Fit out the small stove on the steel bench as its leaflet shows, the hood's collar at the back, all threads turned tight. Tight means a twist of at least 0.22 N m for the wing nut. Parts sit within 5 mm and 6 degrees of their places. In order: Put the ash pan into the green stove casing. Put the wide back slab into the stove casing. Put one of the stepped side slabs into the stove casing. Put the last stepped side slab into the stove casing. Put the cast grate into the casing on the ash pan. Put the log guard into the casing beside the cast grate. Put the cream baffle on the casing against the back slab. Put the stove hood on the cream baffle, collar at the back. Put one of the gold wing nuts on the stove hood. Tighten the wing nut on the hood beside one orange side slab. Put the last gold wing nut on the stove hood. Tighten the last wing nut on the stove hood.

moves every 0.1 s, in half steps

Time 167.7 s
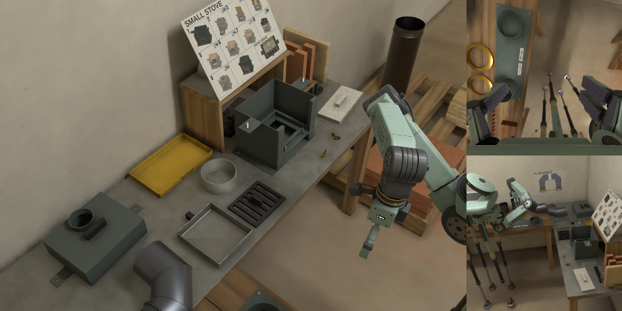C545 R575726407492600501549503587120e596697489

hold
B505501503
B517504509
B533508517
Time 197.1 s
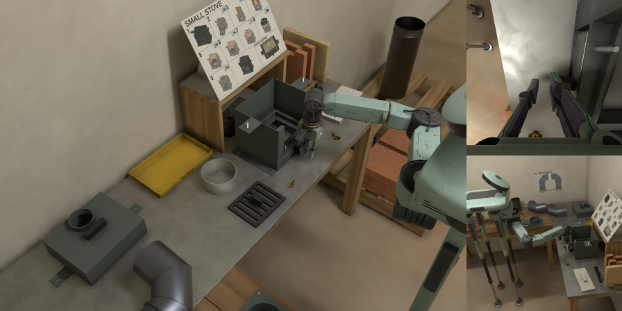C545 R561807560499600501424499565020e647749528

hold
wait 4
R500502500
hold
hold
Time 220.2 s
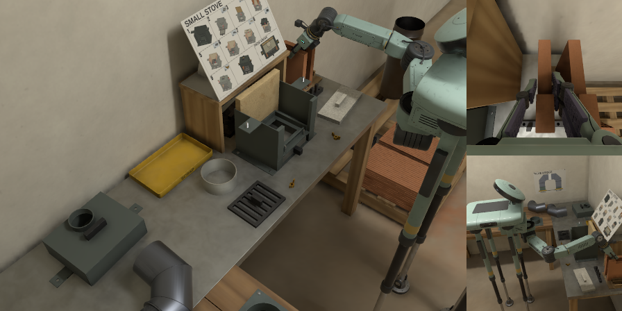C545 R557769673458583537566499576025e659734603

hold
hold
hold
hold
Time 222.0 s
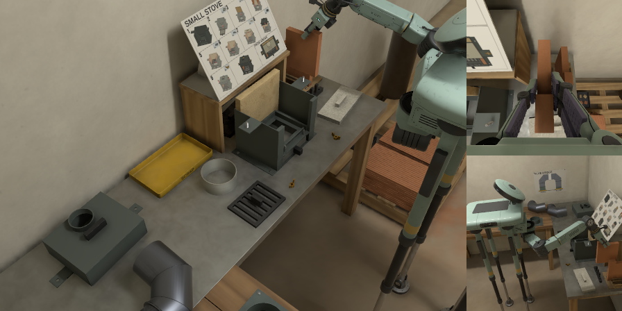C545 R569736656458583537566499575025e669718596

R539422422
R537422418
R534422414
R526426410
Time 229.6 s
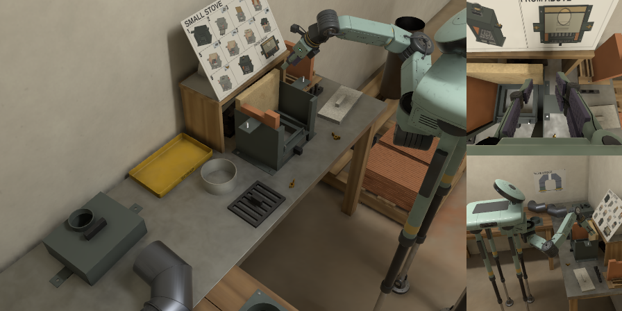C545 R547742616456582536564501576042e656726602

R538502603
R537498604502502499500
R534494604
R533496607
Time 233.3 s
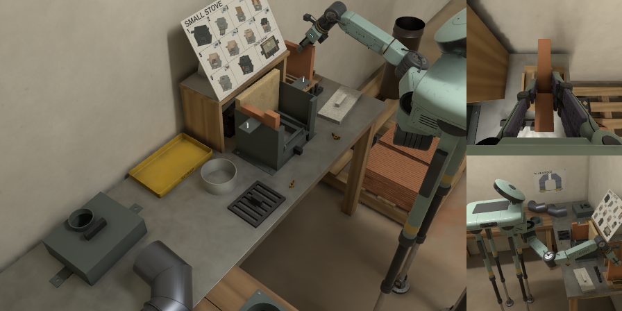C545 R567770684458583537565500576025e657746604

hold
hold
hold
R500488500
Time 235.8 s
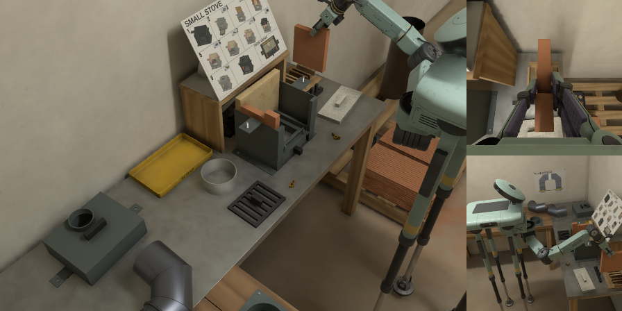C545 R578745675458583537565500576025e666735601

hold
hold
B495505500
B487512500
B478521500
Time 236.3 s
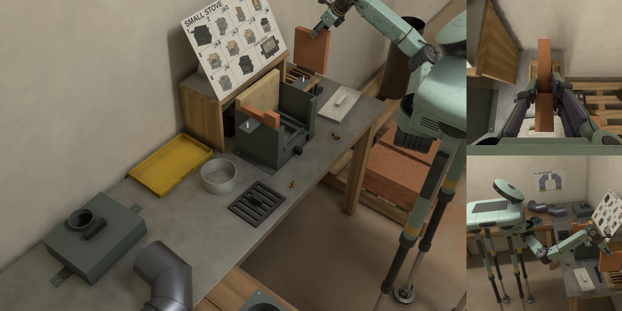C545 R579745670458583536565500576025e666735598

B471528500
B465534500
B461537500
B458539499
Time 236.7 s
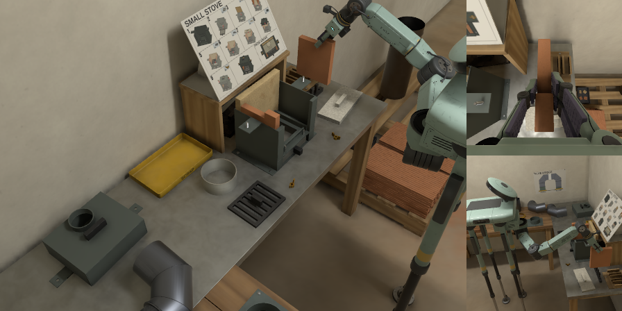C545 R581745650458583536565500576025e668735579

B460538499
B463535500
R500496500501500502500 B469530500
B475524500
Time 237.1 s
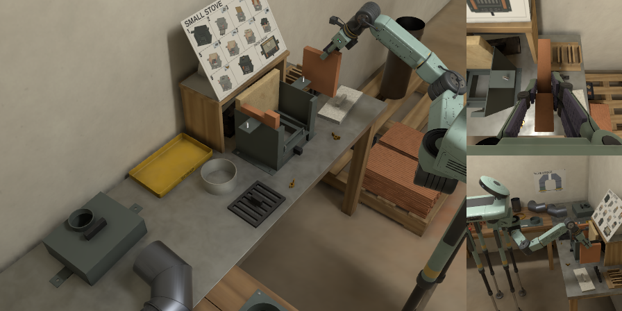C545 R583745629458583537566500576025e671735557

B484515500
hold
hold
hold
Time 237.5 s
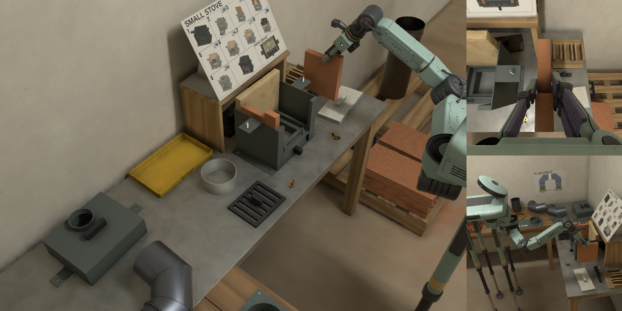C545 R584745626458583537566500576025e672735551

hold
hold
hold
hold
hold
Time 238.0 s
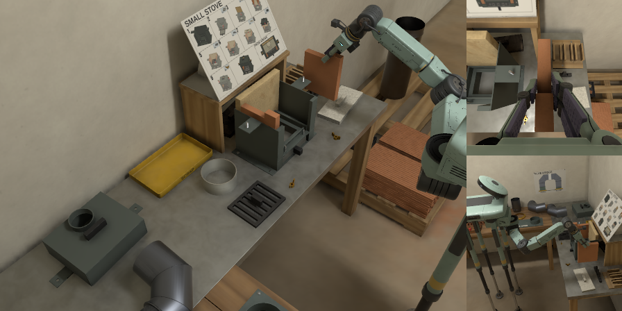C545 R584745626458583537565500576025e672735552

hold
R507486490
R516476481
R528458464
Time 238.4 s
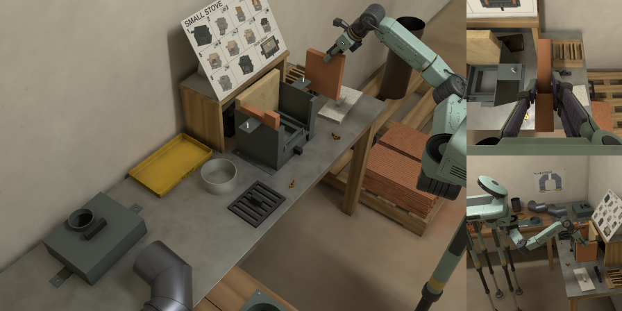C545 R586742623458583537566500576025e673735551

R538444447
R543432434
R538428427
R523430423
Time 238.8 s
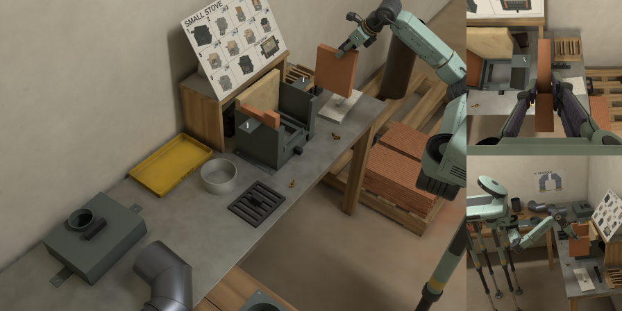C545 R594729609458583537566500576025e682730546

R506434426
R485442432
R470448438
R448456439
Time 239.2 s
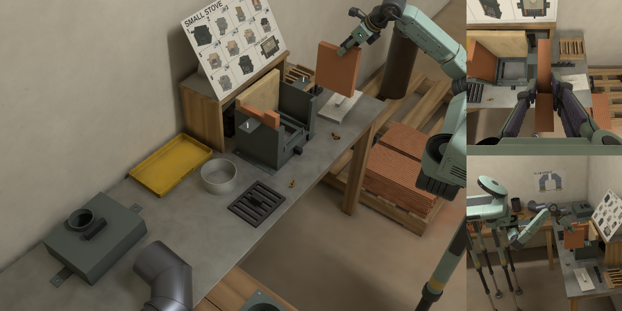C545 R590718596458583537566500575025e683722544

R433460435
R420466432
R417474434e445468513
R423486442e448476513
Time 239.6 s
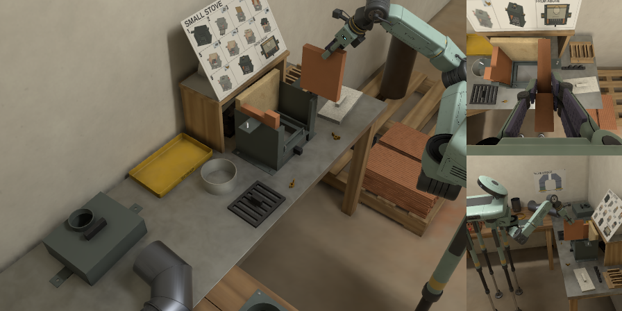C545 R573713582458583537566500576025e673714546

R437500457
R446514473
R455528489
R454550504
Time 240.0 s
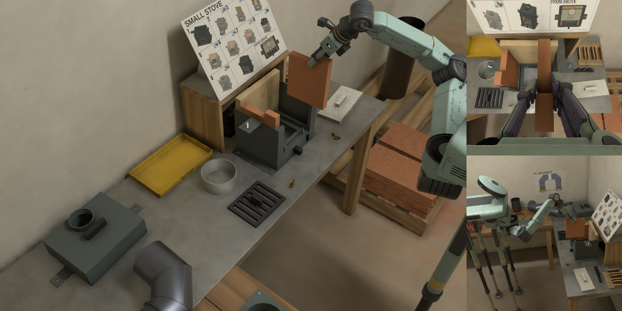C545 R562718578458583537566500575025e666713548

R453570517498500501500
R457584529
R463588537
R470584540
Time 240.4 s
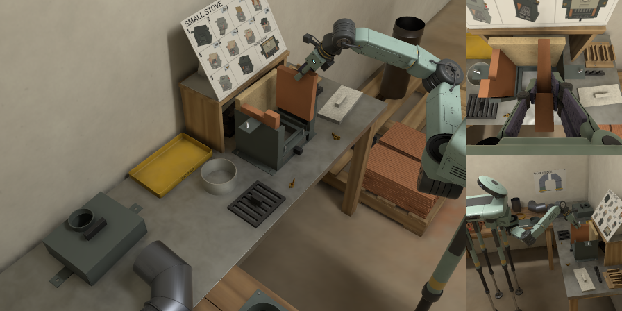C545 R552737584458583536566500576025e661720552

R474572536
R483552527
R490530517
R498508507
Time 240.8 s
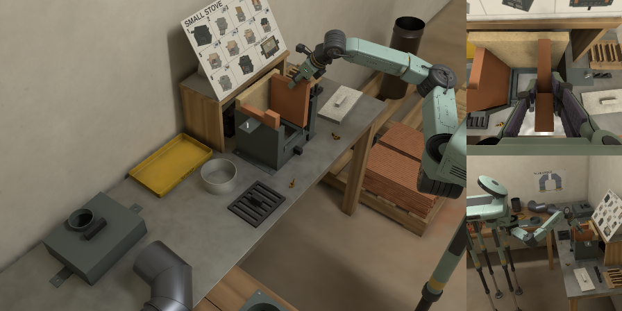C545 R549747590458583536566501576025e659727554

R501498502
hold
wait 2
R499496506
R498500511504498502500
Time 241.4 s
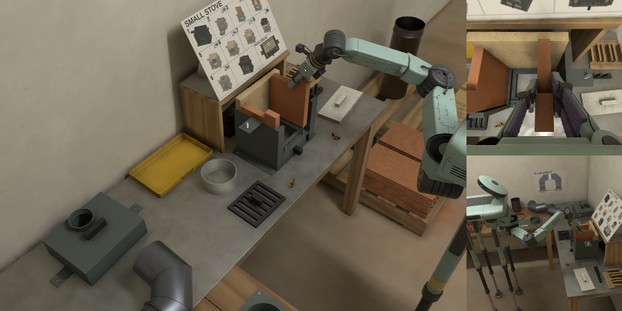C545 R548748591458583536565500576025e658727554

R501502514
R506500515
R512498516
R516500518
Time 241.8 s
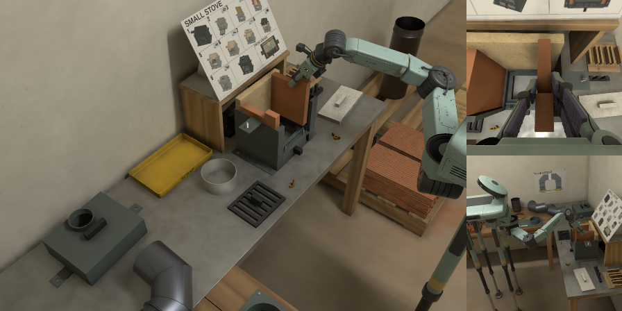C545 R550749594457583537565500576025e659728554

R521502522
R523502525503500500500
R522502523
R517502517
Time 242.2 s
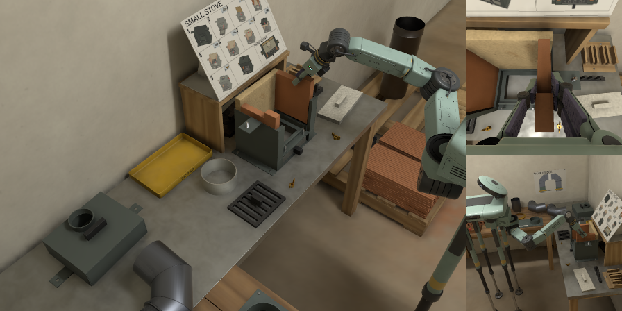C545 R554751599457583537565499576025e662730554

R511500509
hold
R502502499
R502512499503500498500
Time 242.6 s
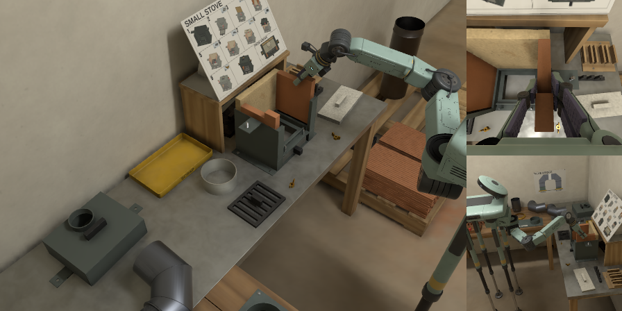C545 R555752600457582537565499576025e663731554

R502520499
R500524500
R503522500503500500500
R502516499
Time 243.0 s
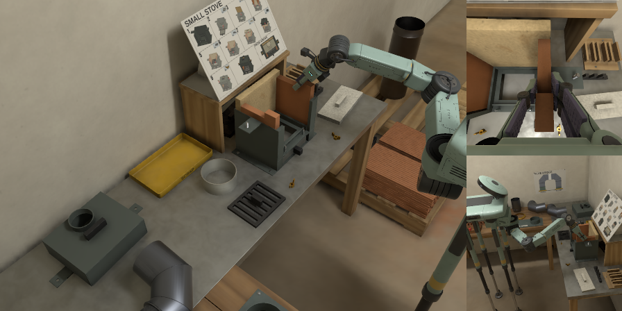C545 R555757600458582538565499576025e664734554

R502508499
hold
hold
R502502499500500500510
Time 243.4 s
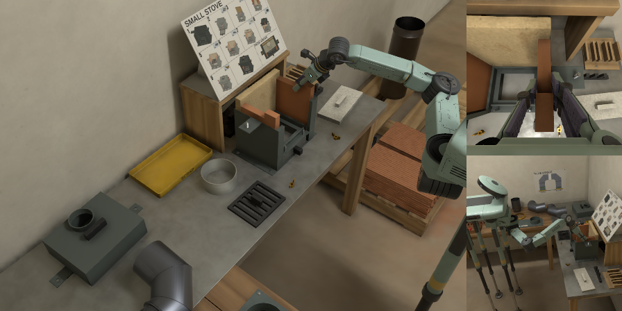C545 R555758600458582538565499576025e664734554

R502502499500500500509
hold
hold
R500500500
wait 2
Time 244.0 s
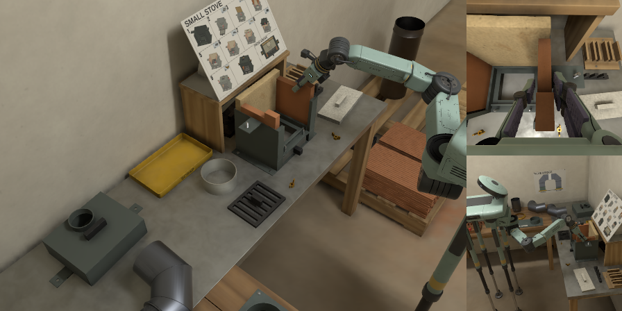C545 R555758600458582538565499576034e664734554

hold
hold
hold
R500502503
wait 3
R502488499
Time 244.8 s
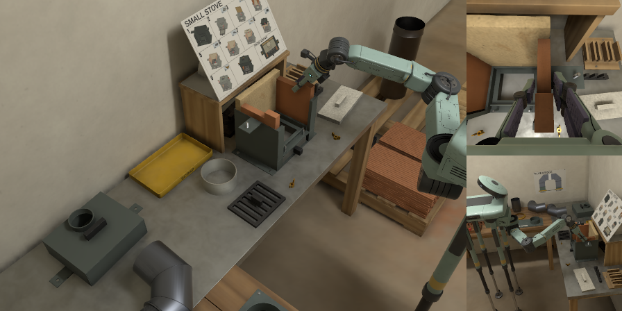C545 R555759600458582538565499576034e664735554

R503472498
R508450494
R510436490
R507442485499500498500
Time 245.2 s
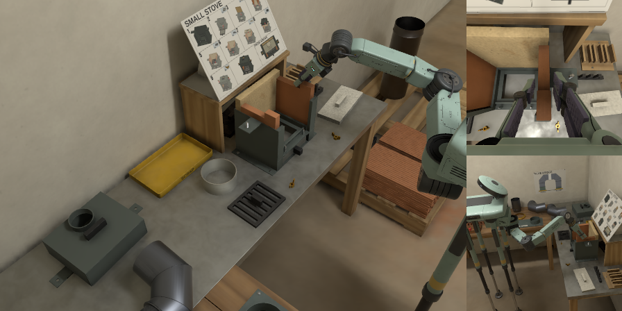C545 R556750599458582538565499576034e664730553

R502452476
R491458454
R480458433499500498500e482474499
R466460416499500498500e470468500
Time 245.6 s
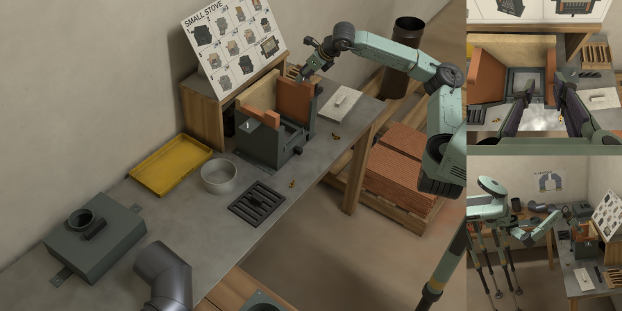C545 R555740590459583537565498576034e662724553

R454470407496500498500
R446480403
R443492405
R439502403499502498500
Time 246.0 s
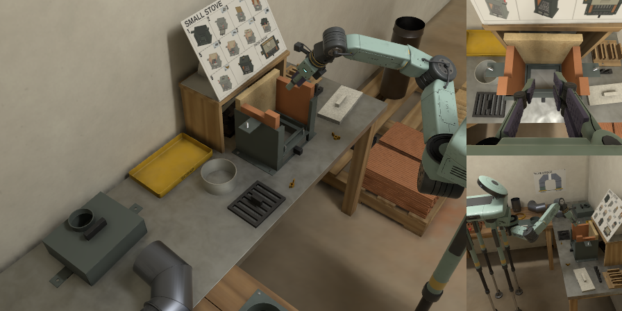C545 R544735570459584536565499576034e653716552

R443512405498502497500
R446524403
R453534405497500500500
R459544406497500500500
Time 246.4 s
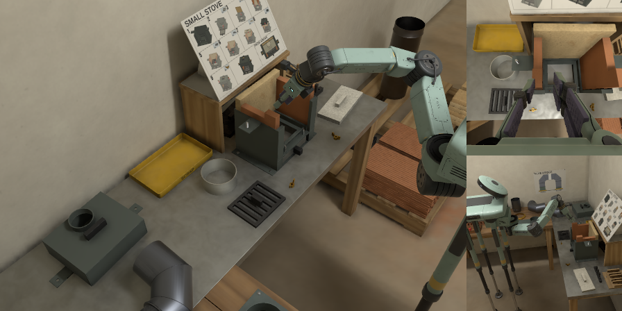C545 R533740550461585536566499575034e641712552

R463552408
R466562413497500500500e443510500
R469572416497500500500e438518500
R471580422
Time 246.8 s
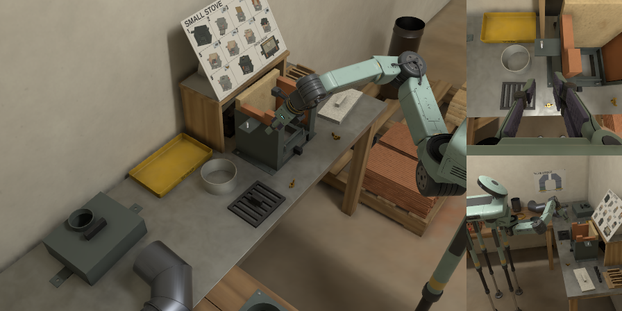C545 R525753532462586535567499575034e628713551

R472584428499500498500
R473588433
R474590437497500500500
R475592439
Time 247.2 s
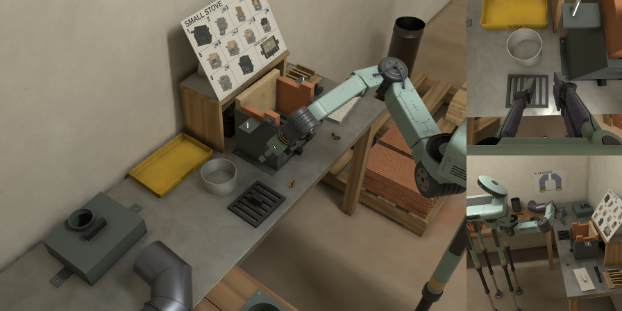C545 R520771518463586534567499574034e615717550

R476592441
R478588447
R481578454499500498500
R486558468
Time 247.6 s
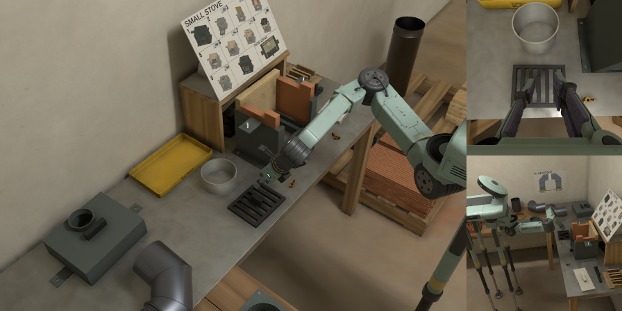C545 R515789506463587534567499574034e602725548

R493534480
R499516491
hold
R498500501
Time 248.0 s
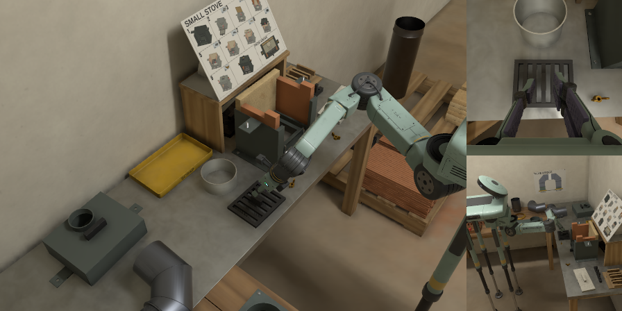C545 R514794504463587534567500574034e599727547

hold
hold
R498508501
R497520502
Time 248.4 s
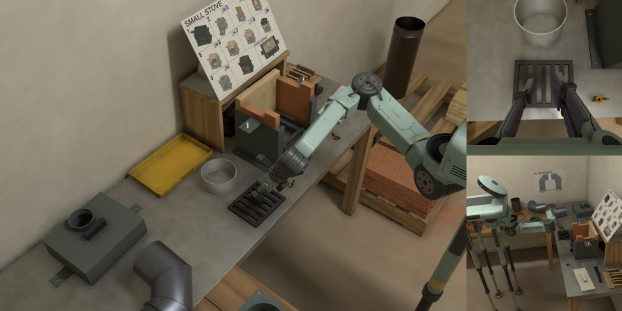C545 R514795504463587534567500574034e599728547

R495534504
R494542505498500501500
R494542505
R495536504
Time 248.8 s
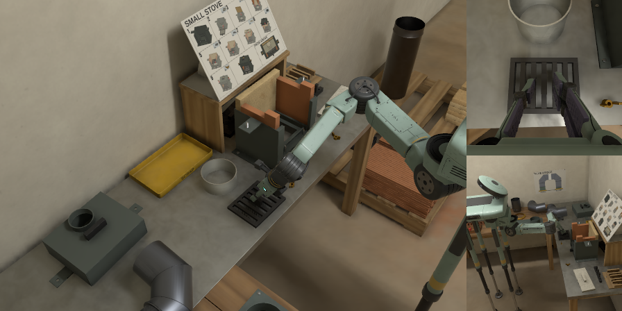C545 R512803505463587533567500574034e598732547

R497530502
R497524502
R498512501
R500504500
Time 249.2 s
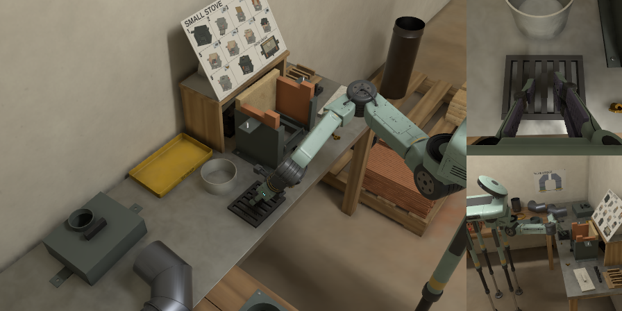C545 R512808505463587533567500574034e597735547

hold
R500500500500500500472
hold
hold
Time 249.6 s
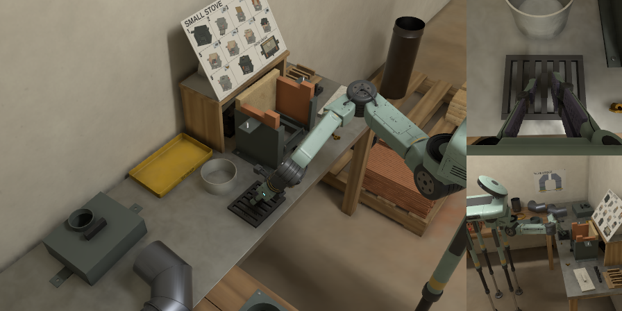C545 R512808505463587533567500574023e598735547

hold
hold
hold
hold
